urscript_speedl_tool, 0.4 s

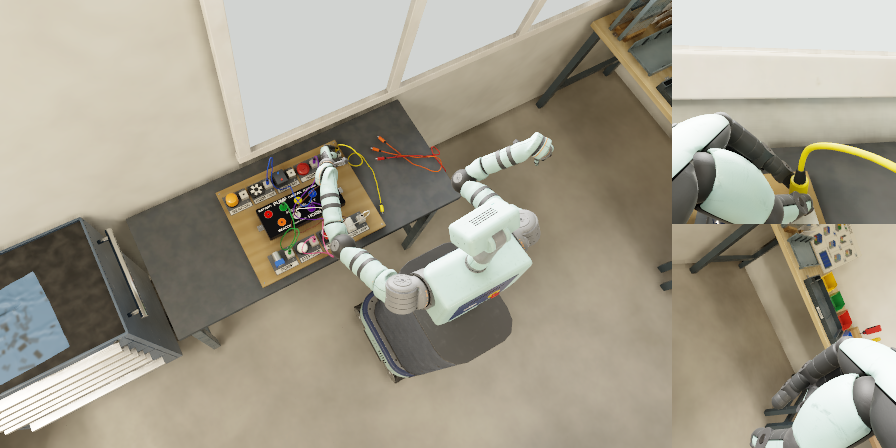R 890 1635 853, 16 97 -20, 79 0 61, 11, tips 13 23 104, 13 55 105, 5 37 62. L 135 1813 961, 56 66 50, 64 3 -77, 1, tips 14 -30 104, 14 -49 106, 5 -38 53. Base. Camera 2694, 7 94 33, 100 -7 0

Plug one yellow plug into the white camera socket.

speedl(in_tool([0.000, 0.000, 0.000, 0.00, 0.00, 0.00]), a=5) # right
rq_move(222) # right
set_thumb([0.000, 0.000, 0.000]) # right
set_index([0.000, 0.000, 0.000]) # right
set_middle([0.000, 0.000, 0.000]) # right
speedl(in_tool([-0.020, 0.005, 0.016, 0.00, -0.01, -0.01]), a=5) # left
rq_move(255) # left
set_thumb([0.000, 0.000, 0.000]) # left
set_index([0.000, 0.000, 0.000]) # left
set_middle([0.000, 0.000, 0.000]) # left
set_base([0.000, 0.000, 0.000])
